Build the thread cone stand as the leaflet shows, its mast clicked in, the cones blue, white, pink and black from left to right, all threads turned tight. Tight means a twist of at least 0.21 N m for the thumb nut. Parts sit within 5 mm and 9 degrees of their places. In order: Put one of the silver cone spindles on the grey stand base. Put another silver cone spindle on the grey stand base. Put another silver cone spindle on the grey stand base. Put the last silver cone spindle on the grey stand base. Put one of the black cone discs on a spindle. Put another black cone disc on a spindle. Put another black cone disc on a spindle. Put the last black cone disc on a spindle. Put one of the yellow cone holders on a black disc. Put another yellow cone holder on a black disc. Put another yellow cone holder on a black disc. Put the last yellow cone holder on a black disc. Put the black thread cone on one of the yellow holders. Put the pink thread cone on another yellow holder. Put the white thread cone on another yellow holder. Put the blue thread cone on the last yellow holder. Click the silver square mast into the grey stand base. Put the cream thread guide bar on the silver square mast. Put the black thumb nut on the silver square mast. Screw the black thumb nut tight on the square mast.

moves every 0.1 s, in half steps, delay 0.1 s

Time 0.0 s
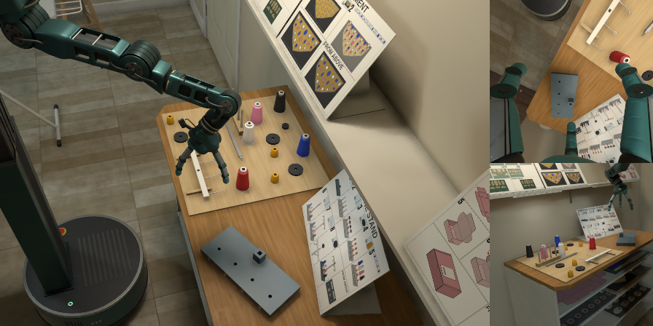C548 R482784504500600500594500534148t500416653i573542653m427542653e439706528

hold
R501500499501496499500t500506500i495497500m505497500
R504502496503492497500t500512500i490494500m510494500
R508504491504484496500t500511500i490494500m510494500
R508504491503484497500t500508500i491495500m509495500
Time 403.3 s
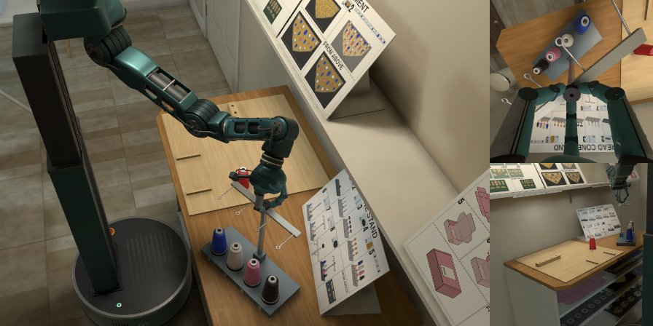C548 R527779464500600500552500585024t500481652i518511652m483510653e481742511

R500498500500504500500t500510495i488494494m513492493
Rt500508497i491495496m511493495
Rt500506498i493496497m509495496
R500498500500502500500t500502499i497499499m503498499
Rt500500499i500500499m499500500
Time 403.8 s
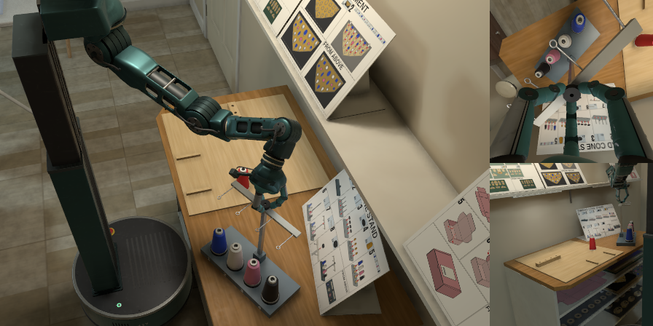C548 R527779464500600500556500583024t500481652i519511652m483510653e482739510

R500500500500494500500t500499500i501500500
R500500500500478500500t500499500i501501500m499501500
R501500501500444500500t500498500i502501500m498501500
R499500501500412500500t500497500i502501500m498501500
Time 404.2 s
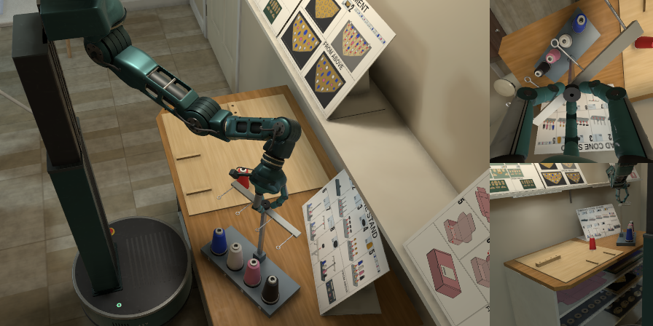C548 R527779464500600500551500586028t500479653i520512652m481511653e481740511

R499500501500394500500
R499500499500392500500t500498500i499500500m498501500
R499500499500390500500
R499500499500398500500t500503500i498499500m504498499
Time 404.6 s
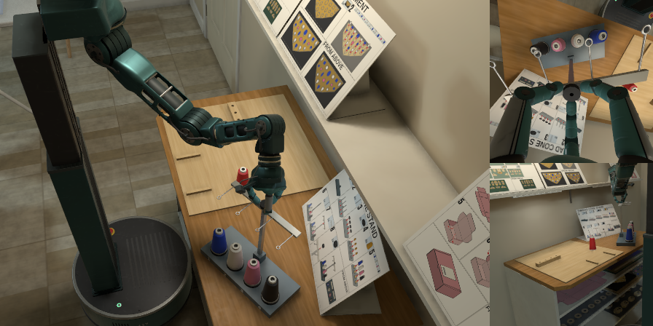C548 R527779464500600500475500597033t500475653i522512652m479512653e473754511

R499500499499436499500t500505500i496498501m506497500
Rt500505500
R499502501501506499500t500504500i496497500m500500499
R499502501503522500500t500503499i496498498m506497497
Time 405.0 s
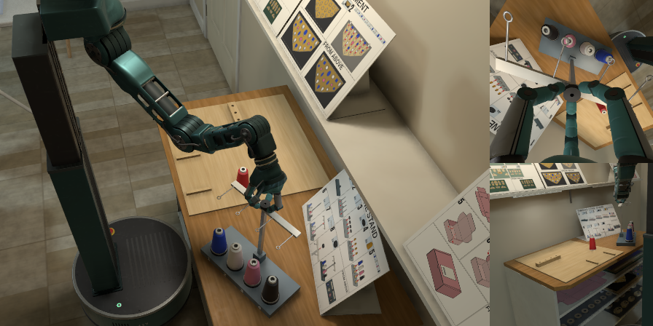C548 R527778464500600500441501580026t500480653i519511653m481511654e471756510

R499502501501554501500t500507496i491495495m511494494
R500502500500588500500t500511495i487493493m515491493
R500500500500606500500t500510496i489494494m514492494
R500500503499608501500t500510495i487493493m515491493
